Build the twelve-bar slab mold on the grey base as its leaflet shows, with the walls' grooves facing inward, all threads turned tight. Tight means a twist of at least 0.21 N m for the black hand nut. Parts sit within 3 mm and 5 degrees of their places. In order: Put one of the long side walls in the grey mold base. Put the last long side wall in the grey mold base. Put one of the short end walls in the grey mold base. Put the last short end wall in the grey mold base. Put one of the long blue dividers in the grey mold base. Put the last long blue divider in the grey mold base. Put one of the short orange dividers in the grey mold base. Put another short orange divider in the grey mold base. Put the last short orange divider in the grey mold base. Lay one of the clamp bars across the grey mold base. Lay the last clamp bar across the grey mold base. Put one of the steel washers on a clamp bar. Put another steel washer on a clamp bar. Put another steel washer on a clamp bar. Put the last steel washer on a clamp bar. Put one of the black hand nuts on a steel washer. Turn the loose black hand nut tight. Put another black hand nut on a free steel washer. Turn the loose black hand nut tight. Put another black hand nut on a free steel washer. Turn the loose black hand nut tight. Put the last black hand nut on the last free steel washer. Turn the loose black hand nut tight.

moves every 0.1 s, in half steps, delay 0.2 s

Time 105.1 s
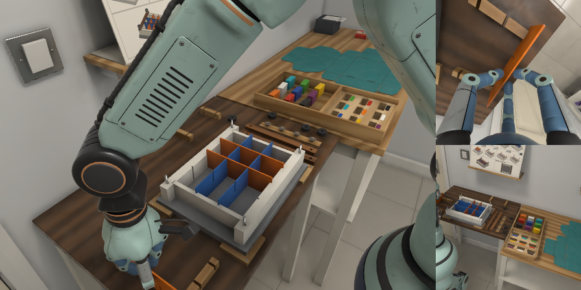C537 R467623319501600499443500418019t500482647i515509647m485509647e529500324

Rt500505500i495496500m505497500
Rt500505500i495497500m505497500
Rt500505500i495497500m505497500
Rt500502499i497498498m503498498
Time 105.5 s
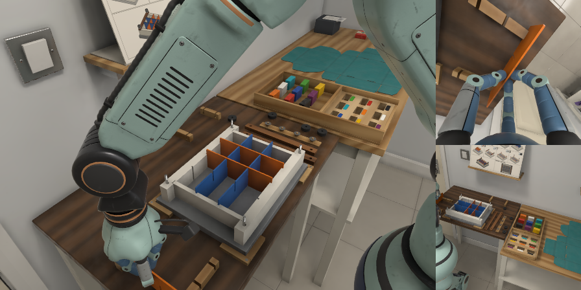C537 R467623319501600499443500418008t500488647i510506647m490506647e529500324

Rt500510494i488492491m512492491
Rt500518489i479486483m521486483
Rt500523485i475484478m526484478
R500494500i476485480
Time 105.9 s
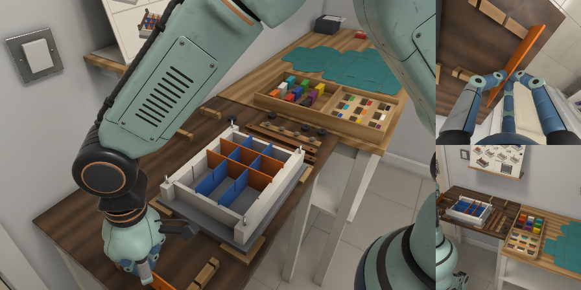C537 R467623319501600499443500418002t500489647i507505647m493505647e529500324

R500484500i475485479m524484480
R503468504t500521487m525485479
R507454512
R520442532
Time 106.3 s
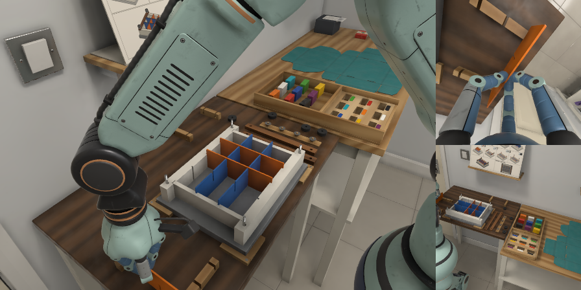C537 R467621319501600499443500418000t500491646i505504645m495504646e530499324

R536436555
R546436572
R549438580
R551444584
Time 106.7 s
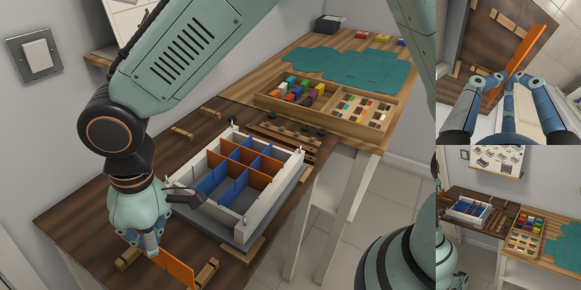C537 R472609325501600499443499418000t500491646i505504645m495504646e539492327

R555454585
R557470591
R558488593
R558506593504500497500
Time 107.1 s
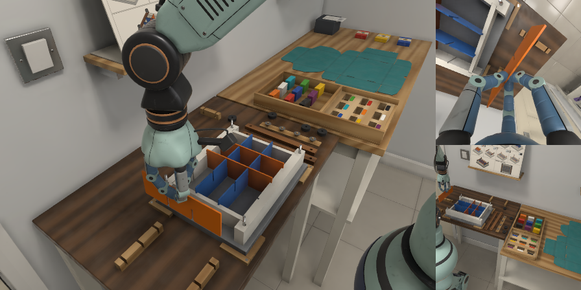C537 R483597343501600498443499418000t500491646i505504645m495504646e553485332

R556520593
R549528580
R535530556
R520522532
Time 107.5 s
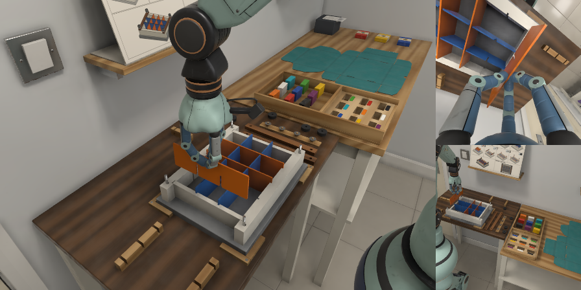C537 R496598363501600499443500418000t500491646i505504645m495504646e559483336

R507510512
hold
hold
R503506499503500499500
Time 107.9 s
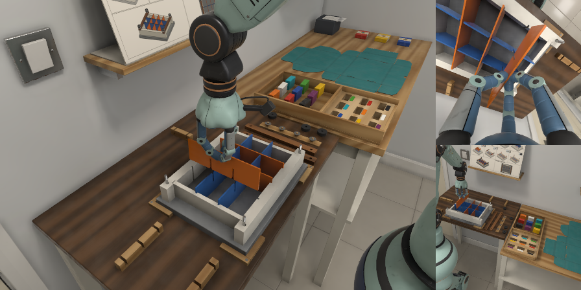C537 R501602371501600499443500418000t500491646i505504645m495504646e559484339

R506512496504498500500
R504516497
R500516500
R500518500
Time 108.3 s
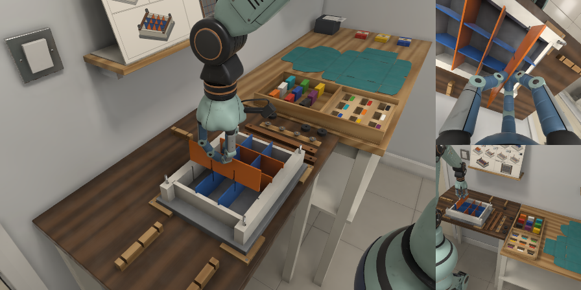C537 R502603371502600501444502417000t500491646i505504645m495504646e559484339

R500516500
R500512500
R501508498
hold
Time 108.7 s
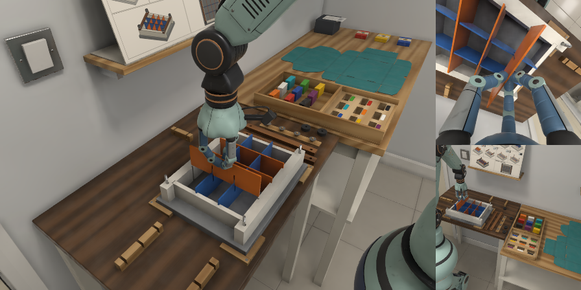C537 R502607371501600501444502417000t500491646i505504645m495504646e557485340

R498504499
hold
R499502502
R501500503
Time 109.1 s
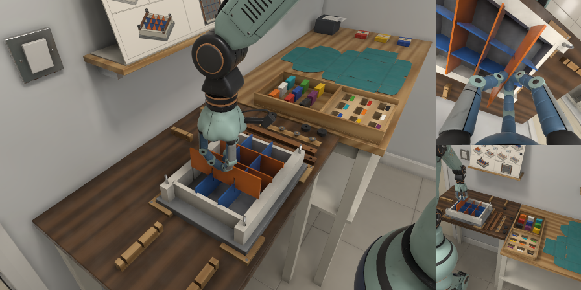C537 R502609371502600501444502417000t500491646i505504645m495504646e556486340

R502500501
hold
R500502500
R500504500
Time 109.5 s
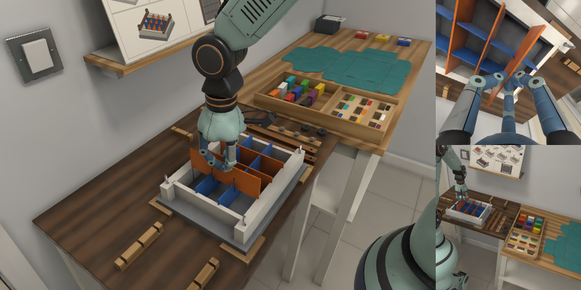C537 R502609371502600501444502417000t500491646i505504645m495504646e556486340

R500504500
hold
hold
R500510500
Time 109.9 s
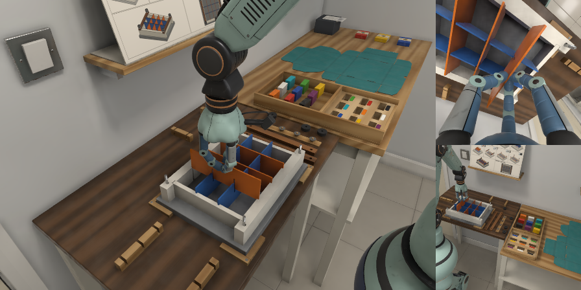C537 R502609371501600501444502417000t500491646i505504645m495504646e555486340

R500522500
R500524500
R500520500
R500524500
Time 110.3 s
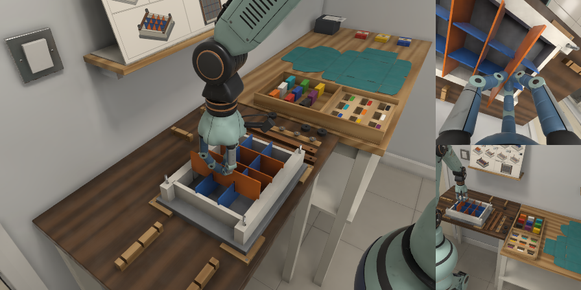C537 R502612371502600501444502417000t500491646i505504645m495504646e554487341

R500532500
R500526500
R500516500
hold
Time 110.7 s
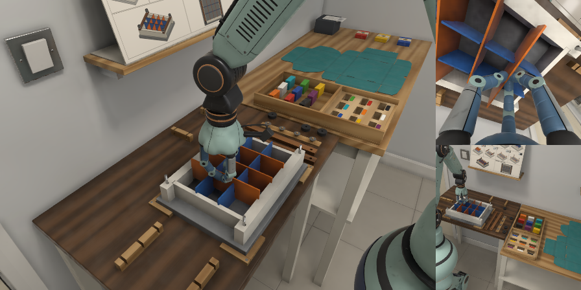C537 R502618371502600501444502417000t500491646i505504645m495504646e550489343

R500502500
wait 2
Rt500511494i487492491m513492491
Rt500501500i499500500m501500500
Rt500498500i502501500m498501500
Rt500496500i503502500m497502500
Rt500493500i506503500m494503500
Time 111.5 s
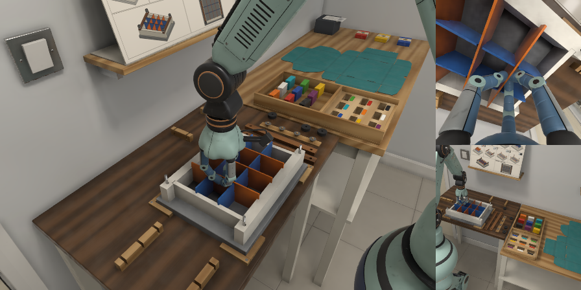C537 R502620371501600501444502417000t500490646i506505646m494505646e549490344

Rt500493500i506502500m494502500
Rt500497500i507502501m493502501
Ri508502502m492502502
R500492500i508502502m492502502
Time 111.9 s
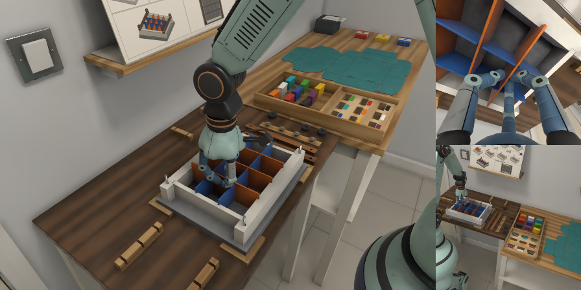C537 R502620371502600501444502417009t500484647i508507645m492507645e549490344

R500474500i509502502m492502502
R501470498i503501501m496501501
R501482498i499500500m501500500
hold
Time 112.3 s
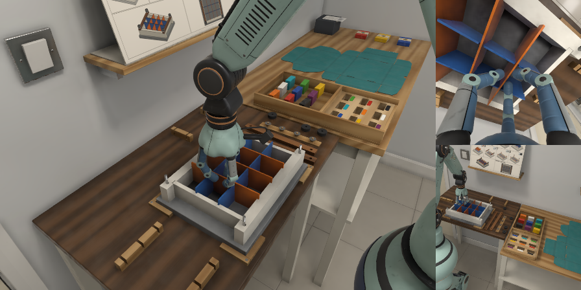C537 R502617371501600501444502417019t500483646i516508647m484508647e551489343

hold
R509486513t500493500i504503500m496503500
R521470530t500488500i509506500m491506500
R540466552
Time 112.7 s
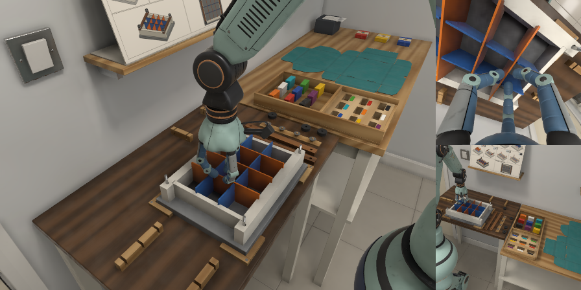C537 R502615371501600501444502417018t500483646i515508647m485508647e552488342

R555470572
R563476583498500499500
R564484585
R566494586
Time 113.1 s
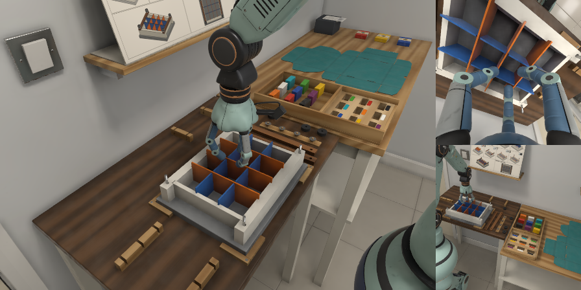C537 R510608382501600501444501417039t500472646i523514647m477514647e559485343

R567504584
R565520583
R561534582500502500500
R558546578
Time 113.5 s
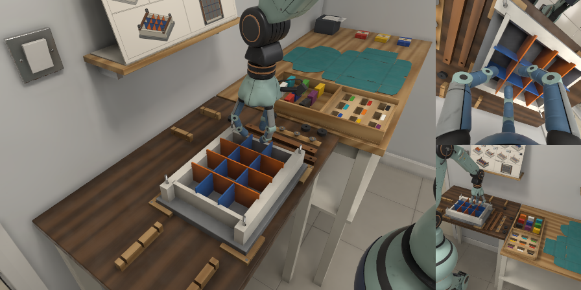C537 R524606400501600499444500417041t500471646i524514647m476514647e563486349

R554552569501500498500
R539558549
R523564531501500498500
R509558513
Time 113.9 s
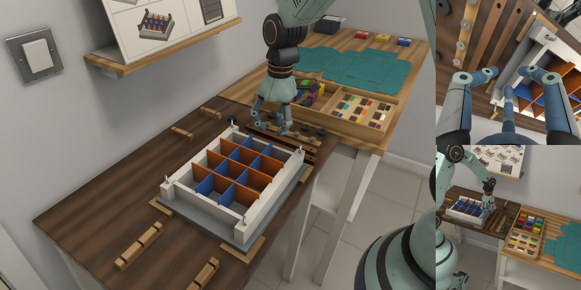C537 R537615417501600498443499418041t500471646i524514647m476514647e563491362

R503546504
R500526500
hold
hold
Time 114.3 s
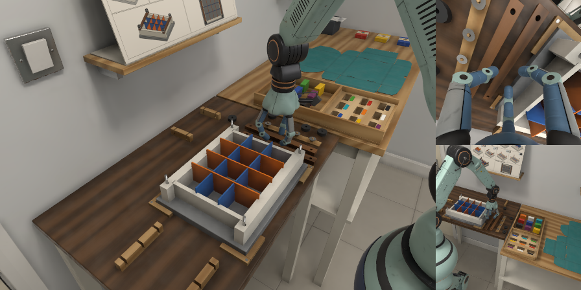C537 R540628421501600498443499418041t500471646i524514647m476514647e560498371

hold
R499516497
R500530496
R499532497
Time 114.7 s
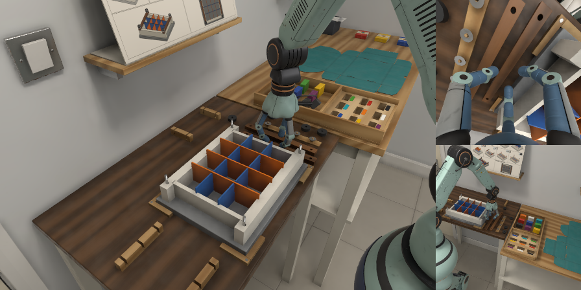C537 R540629421501600499443500418041t500471646i524514647m476514647e560498371

R501524498
R500514500
hold
hold
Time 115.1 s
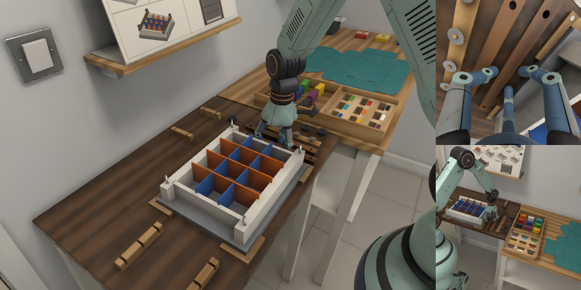C537 R540635420501600499443500418041t500471646i524514647m476514647e558501374

Rt500505500i496497500m505497500
hold
Ri496497500
Rt500505500i495497500m505497500
Rt500505500
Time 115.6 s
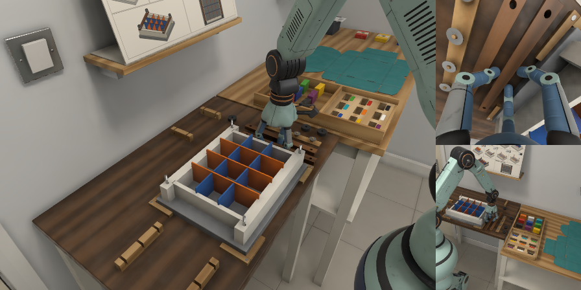C537 R540635420501600499443500418033t500475647i521512647m479512647e558502374

Rt500503499i496498498m504497498
Rt500507496i491494495m510494495
Rt500512494i486491492m515490491
Rt500513494i488491493
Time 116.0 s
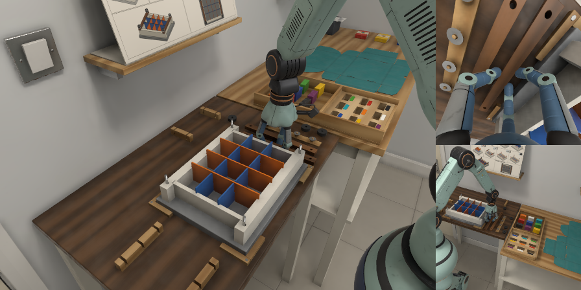C537 R540635420501600499443500418027t500477647i518511646m483511647e558502374

R500490500t500515494i492491496m508491495
R500478500t500514495i493493496m507492496
R501464498i495493496m505492496
R501454498
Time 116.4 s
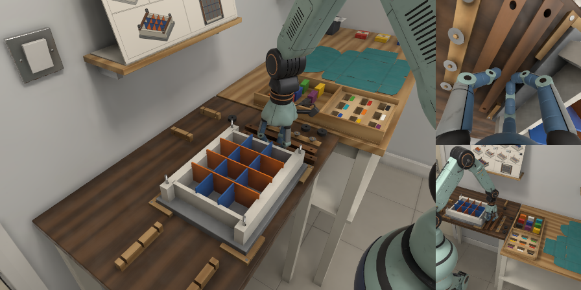C537 R540634420501600499443500418015t500477646i509509643m492509642e558501374

R500446500
R500444500
R500440500
R497440496
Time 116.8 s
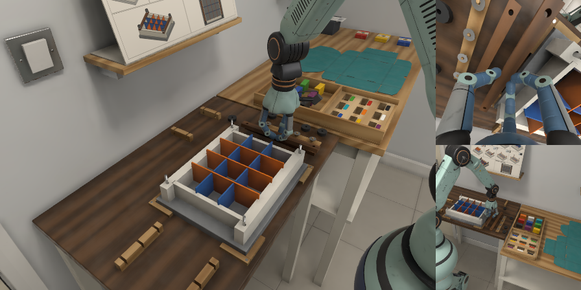C537 R540623420501600499443500418015t500477647i508509642m493509643e561496368

R483446479
R465454457499500502500
R449474434
R439492418
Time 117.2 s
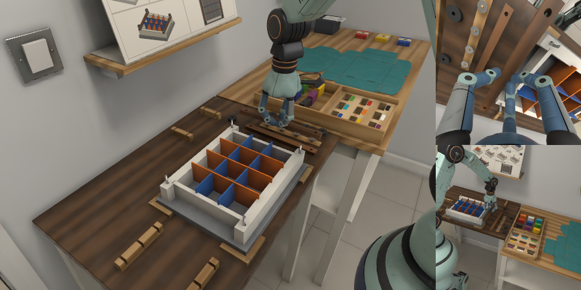C537 R538611417501600499443500418015t500477647i508509642m493509643e564490360

R433500413
R433500413
R433500411
R435500412
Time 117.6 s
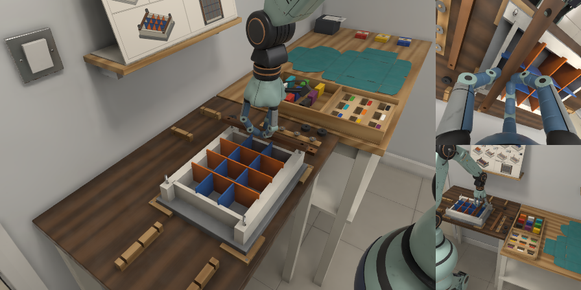C537 R524609399501600499443500418015t500477647i508509642m493509642e562486351

R433500411
R433500411
R432500410
R431500412
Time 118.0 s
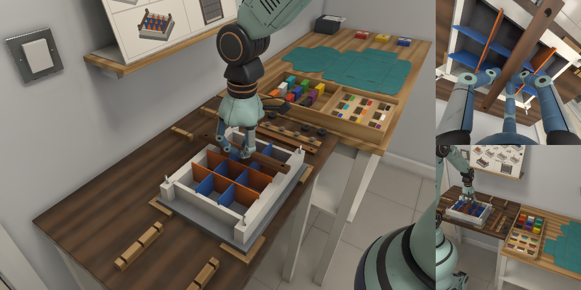C537 R510609380501600500443500418015t500477647i508509642m493509642e559485344

R433502413
R439502418
R454508439t500514493i497493497
R469512459497500501500
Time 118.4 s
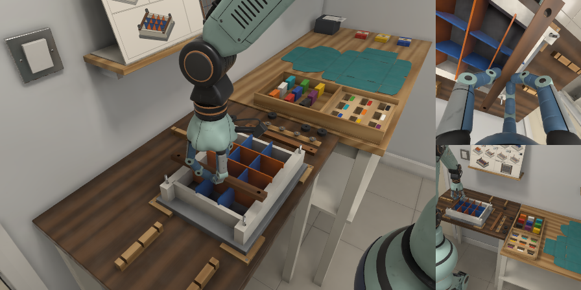C537 R495609361501600500443501418015t500477647i508509642m493509642e554486338

R485510480
R495504496
hold
hold
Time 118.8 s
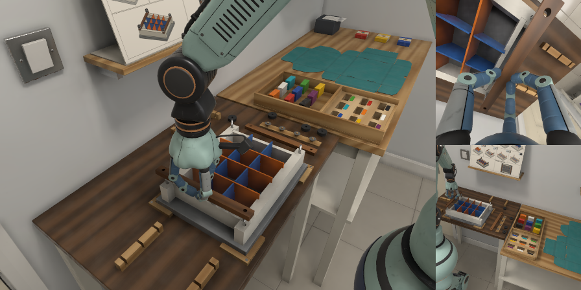C537 R490611354501600499443500418015t500477646i508509642m493509642e549488336

R499502502503502499500
R498506504506502496500
R500508504509502495500
R501506503509502495500
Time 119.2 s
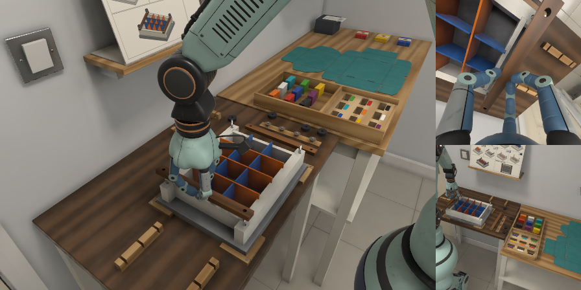C537 R490611354502600500443501418015t500477646i508509642m493509642e549488336

R502506501
R502506501501500498500
R502508501501500498500
R500510500
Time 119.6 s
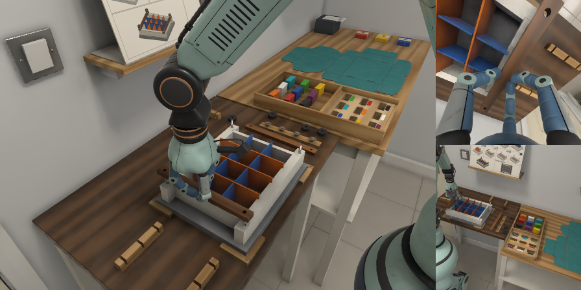C537 R490613355504600505442506419015t500477646i508509642m493509642e547489336

R498512499
R500510500
R500506500
hold
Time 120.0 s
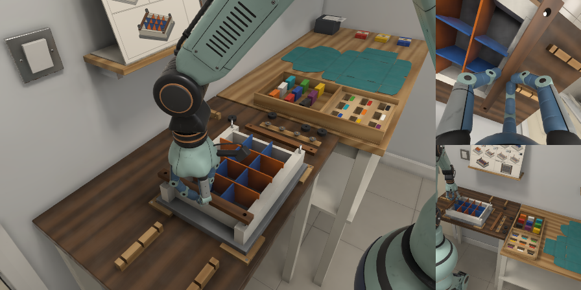C537 R490615355505600505442507419015t500477646i508509642m493509642e546490336

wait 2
R500502500501500498500
R500504500504500497500t500514494m504491496
R498506499
R501506498
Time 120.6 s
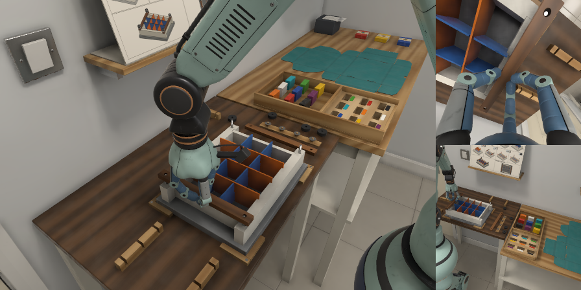C537 R490615355506600505442508419015t500477646i508509642m493509642e545490337

R500504500
hold
hold
R498500499
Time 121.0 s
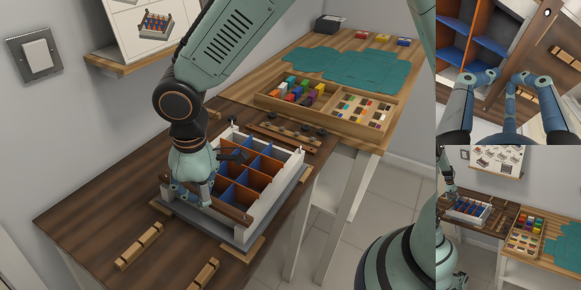C537 R490617355506600507442509419015t500477646i508509642m493509642e544491336

R499500497
R501502498
R503500499
R503500499
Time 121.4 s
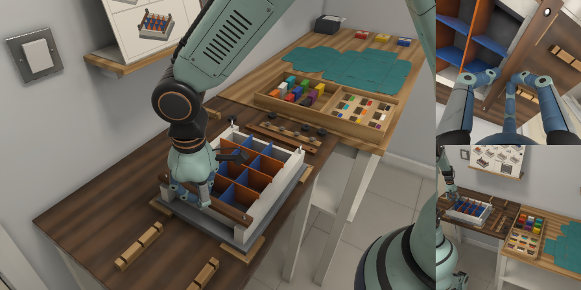C537 R490617355506600507442509419015t500477646i508509642m493509642e544491336

R502500501
R501500503
hold
R499500502
